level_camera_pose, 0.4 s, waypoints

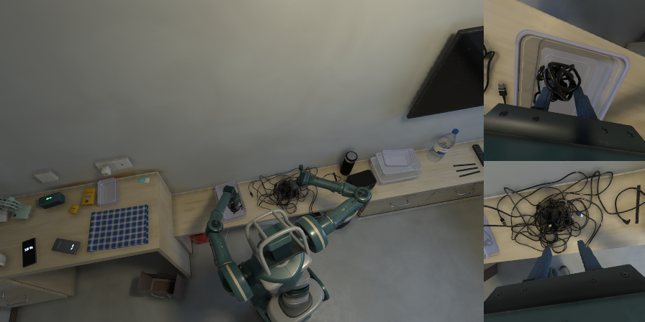R 220 1765 836, -5 97 23, 97 -1 24, 51. L -189 1939 792, 2 100 -6, -96 1 -29, 39. Base. Camera 1998, -6 86 50, 100 7 0
R555941459495597523597499524051 L453985448502600494404501471039 B500500500

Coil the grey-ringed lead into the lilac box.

L453989446500600505404501471038
